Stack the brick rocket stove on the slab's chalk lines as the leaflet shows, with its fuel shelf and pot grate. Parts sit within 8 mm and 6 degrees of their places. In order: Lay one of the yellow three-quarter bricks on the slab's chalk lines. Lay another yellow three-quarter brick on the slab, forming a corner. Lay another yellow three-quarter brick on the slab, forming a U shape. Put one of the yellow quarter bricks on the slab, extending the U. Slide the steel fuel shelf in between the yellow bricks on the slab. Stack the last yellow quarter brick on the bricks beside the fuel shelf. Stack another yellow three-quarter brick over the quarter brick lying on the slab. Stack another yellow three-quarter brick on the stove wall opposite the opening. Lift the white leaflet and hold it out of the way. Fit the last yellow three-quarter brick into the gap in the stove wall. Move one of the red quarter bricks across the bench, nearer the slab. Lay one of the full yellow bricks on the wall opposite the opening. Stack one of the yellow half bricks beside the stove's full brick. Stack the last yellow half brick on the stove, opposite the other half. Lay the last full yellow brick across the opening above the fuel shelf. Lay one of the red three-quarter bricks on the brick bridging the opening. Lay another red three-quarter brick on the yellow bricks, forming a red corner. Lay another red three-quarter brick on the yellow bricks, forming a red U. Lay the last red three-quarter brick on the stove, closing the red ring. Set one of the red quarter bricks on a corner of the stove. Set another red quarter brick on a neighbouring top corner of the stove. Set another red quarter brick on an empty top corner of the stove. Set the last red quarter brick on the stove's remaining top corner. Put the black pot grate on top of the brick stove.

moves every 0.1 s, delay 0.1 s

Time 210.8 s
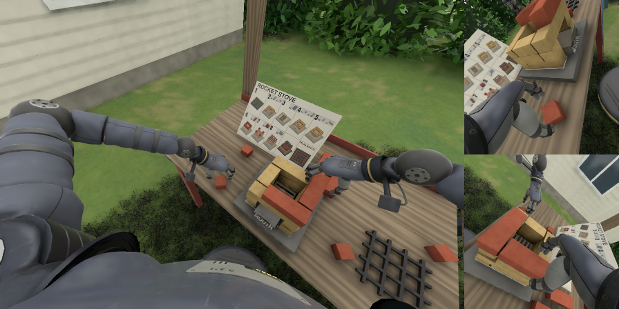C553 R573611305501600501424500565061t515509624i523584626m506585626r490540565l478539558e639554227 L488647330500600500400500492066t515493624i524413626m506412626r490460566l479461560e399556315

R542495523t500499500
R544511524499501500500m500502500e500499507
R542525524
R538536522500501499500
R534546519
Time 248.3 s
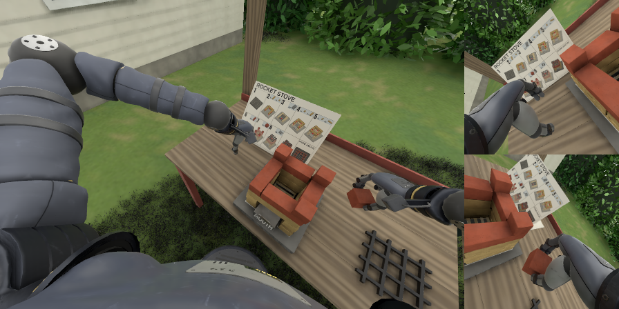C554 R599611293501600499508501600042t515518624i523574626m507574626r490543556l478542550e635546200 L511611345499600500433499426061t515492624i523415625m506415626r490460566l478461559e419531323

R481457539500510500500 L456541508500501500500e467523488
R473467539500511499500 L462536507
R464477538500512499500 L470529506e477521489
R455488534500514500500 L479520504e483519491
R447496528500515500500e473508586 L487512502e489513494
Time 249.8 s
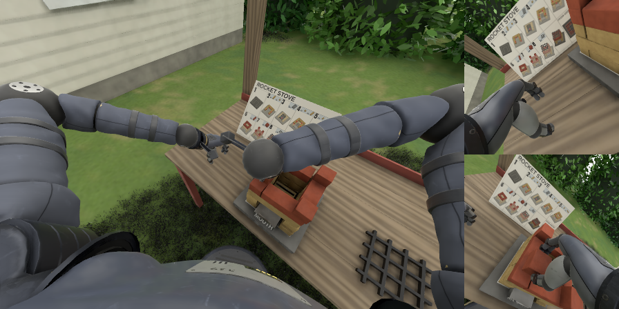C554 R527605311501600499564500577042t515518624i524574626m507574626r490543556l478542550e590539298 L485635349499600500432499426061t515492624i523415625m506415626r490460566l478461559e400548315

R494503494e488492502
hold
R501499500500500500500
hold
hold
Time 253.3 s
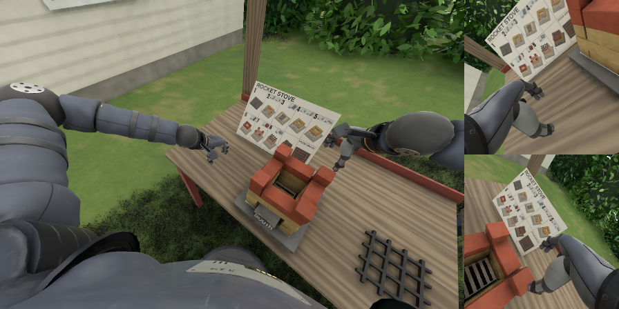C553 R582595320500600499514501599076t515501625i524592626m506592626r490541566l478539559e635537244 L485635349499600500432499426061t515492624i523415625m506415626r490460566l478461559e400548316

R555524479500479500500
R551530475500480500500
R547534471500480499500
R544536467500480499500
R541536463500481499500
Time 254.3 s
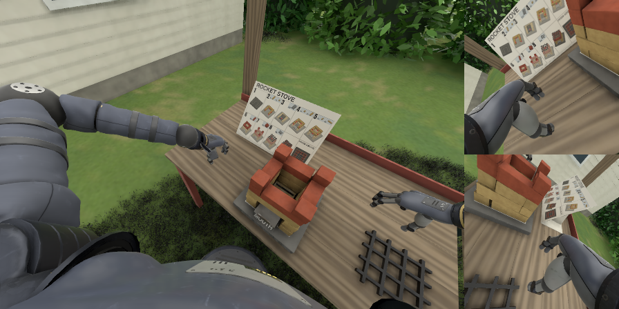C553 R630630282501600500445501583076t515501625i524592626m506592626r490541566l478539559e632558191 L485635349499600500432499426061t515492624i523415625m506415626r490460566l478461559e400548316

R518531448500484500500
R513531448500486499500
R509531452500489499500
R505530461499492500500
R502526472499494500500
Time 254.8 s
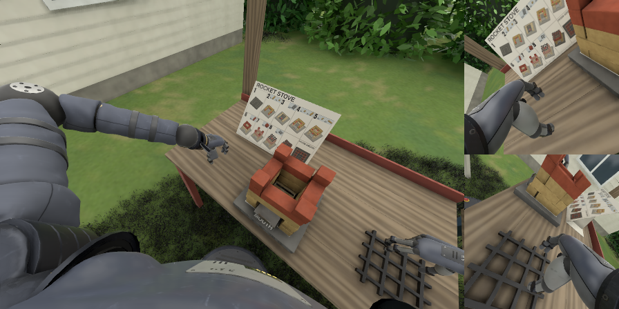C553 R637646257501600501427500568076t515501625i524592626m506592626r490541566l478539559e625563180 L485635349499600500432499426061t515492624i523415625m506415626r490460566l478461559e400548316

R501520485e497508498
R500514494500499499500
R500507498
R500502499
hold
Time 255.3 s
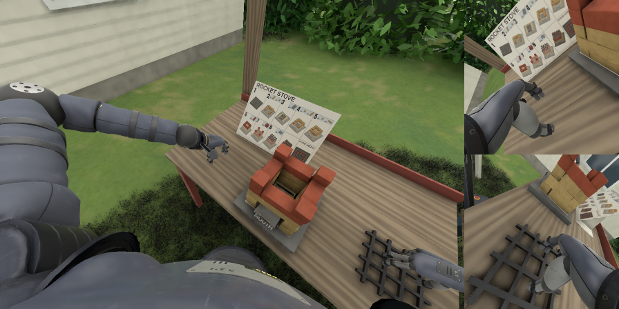C553 R638656249501600500423501564076t515501625i524592626m506592626r490541566l478539559e624566179 L485635349499600500432499426061t515492624i523415625m506415626r490460566l478461559e400547316

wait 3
R500502501
R499505501
R499506501e504499506
R500505501e505494506
R500505500e506492507
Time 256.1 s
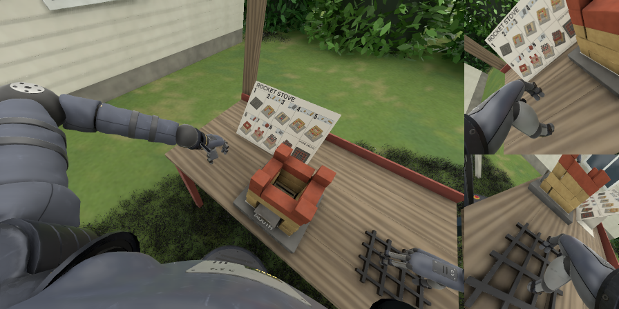C553 R638658249501600500423501564076t515501625i524592626m506592626r490541566l478539559e625566180 L485635349499600500432499426061t515492624i523415625m506415626r490460566l478461559e400548316

R500506499e507493509
R500505499e508488510
R501504500e511484515
R501505500e511484517
R499506500e510487517
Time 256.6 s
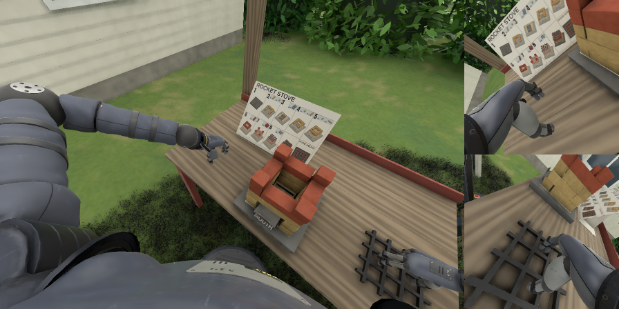C553 R638660249501600500423501564076t515501625i524592626m506592626r490541566l478539559e629560186 L485635349499600500432499426061t515492624i523415625m506415626r490460566l478461559e400548316

R499506500e507492514
R500506500e505497511
R500499499e499502497
hold
R501500500
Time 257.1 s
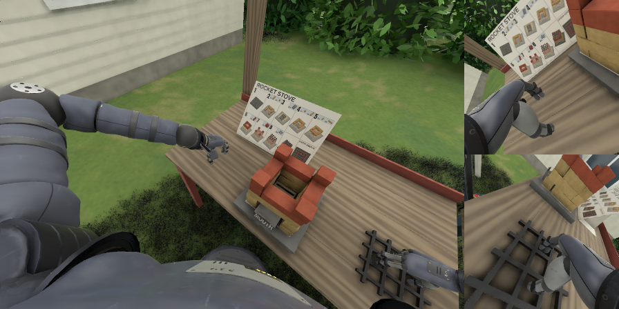C553 R638661249501600501423500564076t515501625i524592626m506592626r490541566l478539559e632556190 L485635349499600500432499426061t515492624i523415625m506415626r490460566l478461559e400547316

hold
hold
hold
Rt500507500i500493500m500492500
Rt500511500i500489500m500488500
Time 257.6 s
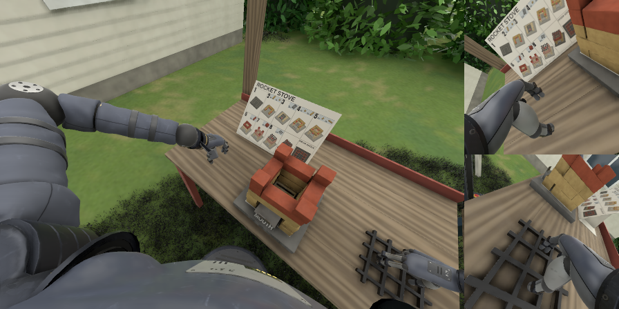C553 R638661249501600500423501564076t515501625i524592626m506592626r490541566l478539559e632556190 L485634349499600500432499426061t515492624i523415625m506415626r490460566l478461559e400547315

Rt500511500i500489500
Rt500510500i500489500m500488500
Rt500504500i499500500m500499500
Rt501515498i499493499m500492498r500500499l501501499
Rt502532493i498485497m500485495r500500497l501501497
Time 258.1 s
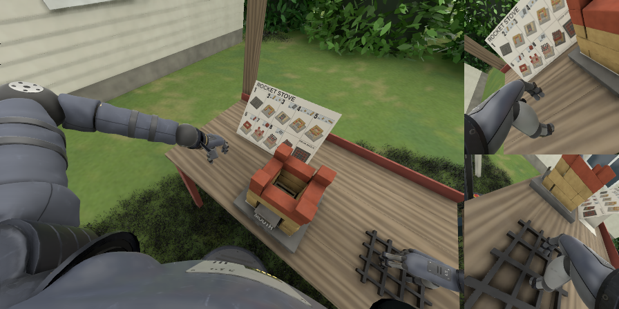C554 R638661249501600501423501564057t515510625i524583626m506582626r490541566l478539559e632556190 L485634349499600500432499426061t515492624i523415625m506415626r490460566l478461559e400547315

Rt504544487i498477496m500477493
Rr500500497
Rt504544486i498474495m499474493r499500497l500500498
R500498500l500500498
R500493499r500500497l500500498
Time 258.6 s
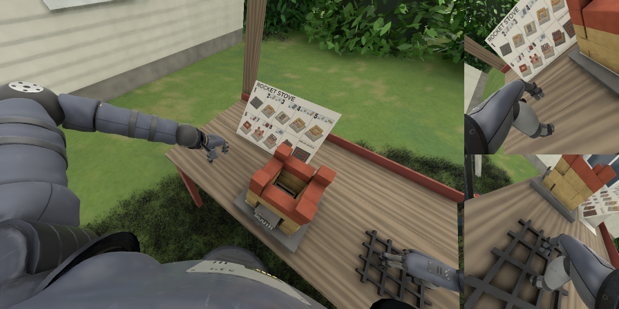C554 R638661249502600500423501564053t515513625i523582625m506582625r490541562l479540556e632556190 L485634349499600500432499426061t515492624i523415625m506415626r490460566l478461559e400547315

R500484500r500501497l500501498
R497469503t504543487i499477496m500477493l500501498
R492457505t503539489i499480497m500480494r500501497l500501498
R485443509t502535491i499482497m500482495l500501498
R478438514t502532492i498483497m499483495r500501498l500501498
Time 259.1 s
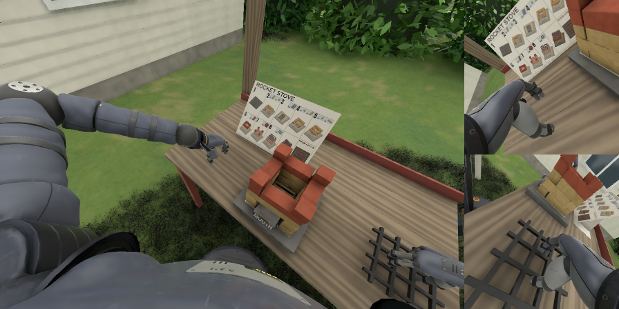C553 R636648250501600500423501564054t515512625i524581626m506581626r490542558l478541553e628553183 L485634349499600500432499426061t515492624i523415625m506415626r490460566l478461559e399547315

R471442521t501531494i499484498m499484496
R465446526t501530494i499485498e495494494
R461448528t501532493i499484498e497497497
R460450529t502534492m500483495r500501499
R458452528t503538491i498482497m500481495
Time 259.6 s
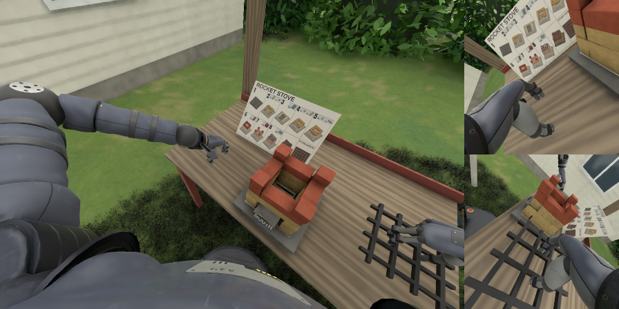C554 R618619263502600500423501563054t515512625i524581626m506581626r490542556l478542551e623548176 L485635349499600500432499426061t515492624i523415625m506415626r490460566l478461559e399547315

R458452529t503543487i498478496m500478493
R458454530t504544486
R457458531
R454466532500501501500t504543487
R451476534t503541488i498479496
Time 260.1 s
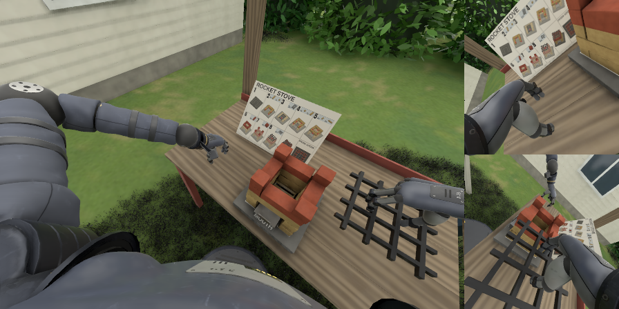C554 R595597279502600500423501563054t515512625i524581626m507581626r490543556l478542551e630547187 L485634349499600500432499426061t515492624i523415625m506415626r490460566l478461559e399547315

R448487536t503539489i498480496m499480494
R446496538t503536491i498482497m499481495
R446503538t503533492i498483497m499483495
R448506537501501500500t502531493i499484497e500504576
R454507532m499484495e493502567
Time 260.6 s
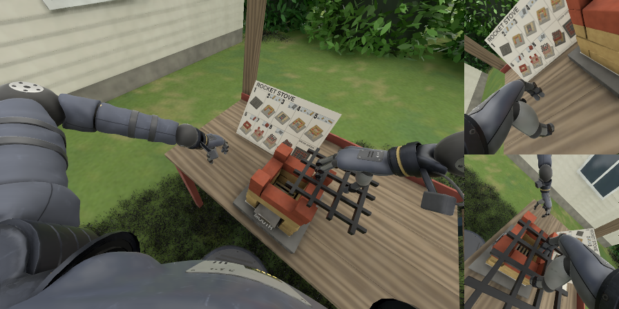C554 R566595299501600499423501564054t515512625i524581626m507581626r490543556l478542551e639551223 L485635349499600500432499426061t515492624i523415625m506415626r490460566l478461559e400547315

R462506526i499485498e490502554
R474505517t502533492i498483497m499483495e491504536
R485502510501501501500t502536491i498482497m499482495e494501520
R494499504t503538490i498480496m499480494
Rt503539489m500479494
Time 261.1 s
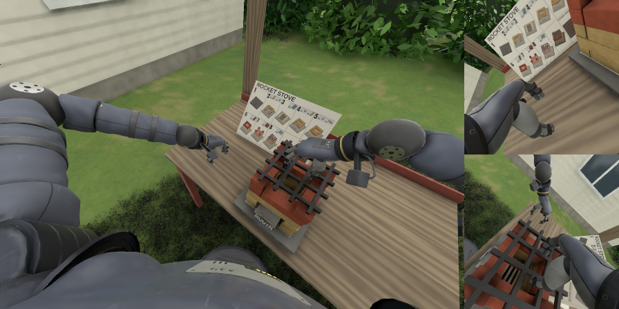C554 R551599310501600500424501565054t515512624i524581626m506581626r490543556l478542551e635553249 L485635349499600500432499426061t515492624i523415625m506415626r490460566l478461559e400547315

Ri499479496m500479494
hold
hold
hold
R499498500t503538490i498481497m499480494
R499501500
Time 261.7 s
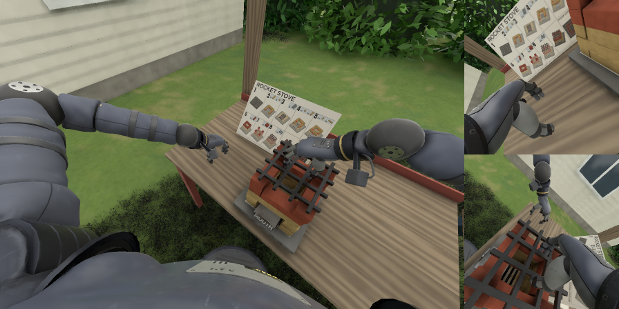C554 R551599311501600500424500565054t515512624i525581626m507581626r490543556l478542551e635553249 L485634349499600500432499426061t515492624i523415625m506415626r490460566l478461559e400547315

R499504499t502537491
R499505499
R499504499
R500506499t502528494i499486498m499485496
Rt501510499i500495500m500495499
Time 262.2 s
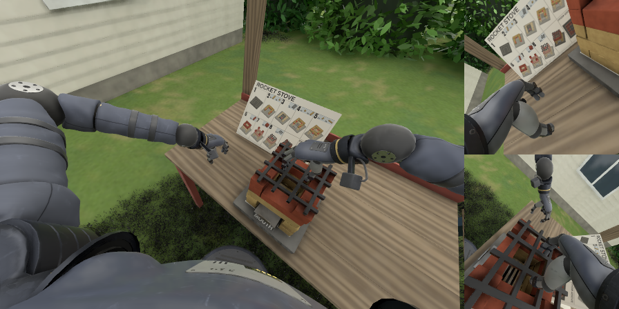C554 R551603311501600500424500565054t515512625i524581626m506581626r490543556l478542551e634554250 L485634349499600500432499426061t515492624i523415625m506415626r490460566l478461559e400547315

R500501498t500499500i500501500m500501500
Rt500498500i500502500m500502500
R500501499t500497500i500503500m500503500
Rt500497500i500504500m500504500
Rt500489500i500511500m500511500r500498504l500498504
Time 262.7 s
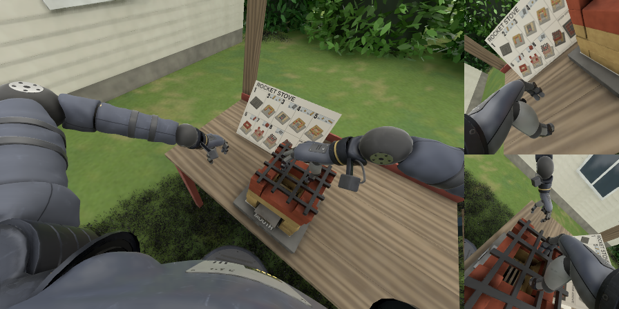C554 R551604311501600501424500565059t515509624i524583626m506583626r490543556l478542551e635555250 L485634349499600500432499426061t515492624i523415625m506415626r490460566l478461559e400547315

Rt500492500i499507500m500507500l500499503
Rt500496500r500498507l501498506
Rt500501500r500500504l501500503
Ri500499500r500500503l500500503
Rr500500502l500500502
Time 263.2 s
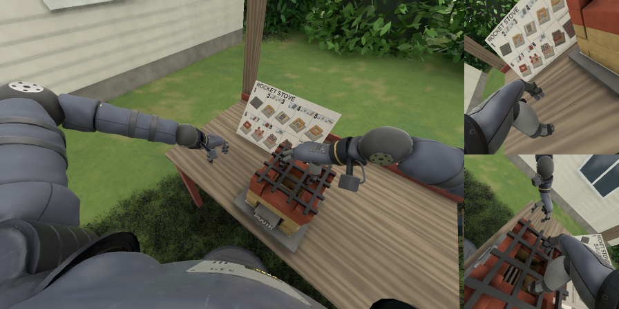C554 R551604311501600500424500565075t515501625i524591626m506592626r490541562l479540556e635555250 L485634349499600500432499426061t515492624i523415625m506415626r490460566l478461559e400547315

Rt500501500m500499500
Rr500500502
Rr500500502l500500501
hold
Rr500499501
R500499500 Lt500504500i501496500m500496500
R501494500l501499501 Lt500512500i501487500m500487500
R503487502 Lt500520499i500480499m500479500
R509481506
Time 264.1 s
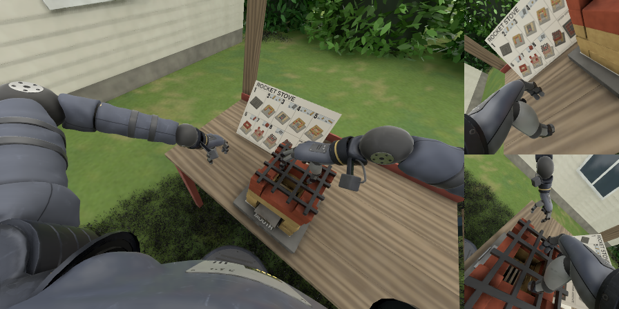C554 R551603311501600500424500565073t515503625i524591626m506591626r490540566l478539559e635554250 L485634349499600500432499426070t515495625i524411626m507411626r490460566l478461559e400547315

R518477512t500495500i500505500m500505500
R530478520t500487499i500513499m500514499 Lt500503499
R541482527t500486498i500514498m500515499
R549492531
R552502533i500504499m500504500e501500497
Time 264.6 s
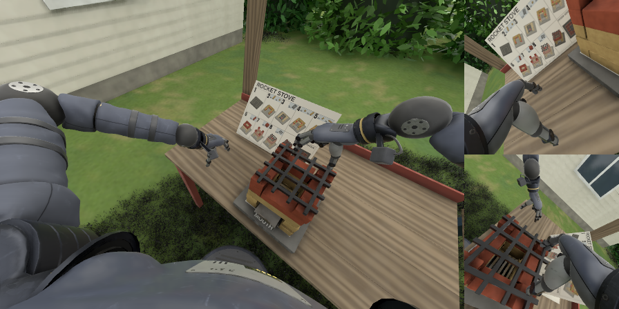C553 R564592319501600500424500565096t515492624i524602625m506602625r490540566l479539560e636551246 L485634349499600500432499426096t515512623i523395624m507394626r490460566l478461559e400547316

R552512534e499502503
R550519532
R542523527
R534521522
R523516515
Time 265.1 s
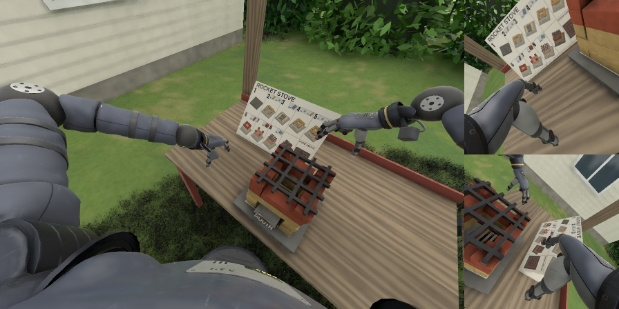C554 R591600337500600500424500565096t515488623i524606624m507606625r490540566l479539560e635554248 L485635349499600500432499426096t515512623i523395624m507394626r490460566l478461559e400548315

R514510509
R506504504
hold
hold
hold
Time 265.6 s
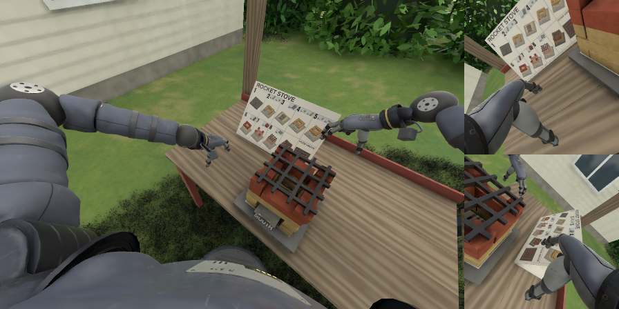C553 R598605341501600500424500565096t515488623i524606624m507606625r490540566l479539560e634556251 L485635349499600500432499426096t515512623i523395624m507394626r490460566l478461559e400548316

R500500500
hold
hold
hold
hold
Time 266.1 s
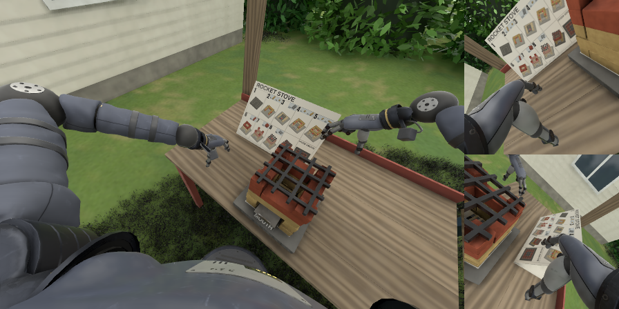C554 R598605341501600500424500565096t515488623i524606624m507606625r490540566l479539560e634556251 L485635349499600500432499426096t515512623i523395624m507394626r490460566l478461559e400548316

hold
hold
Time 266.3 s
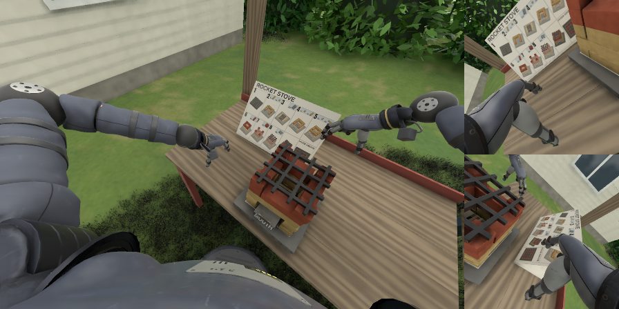C553 R598605341501600500424500565096t515488623i524606624m507606625r490540566l479539560e634556251 L485635349499600500432499426096t515512623i523395624m507394626r490460566l478461559e400548316

hold
hold
hold
hold
hold
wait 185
done
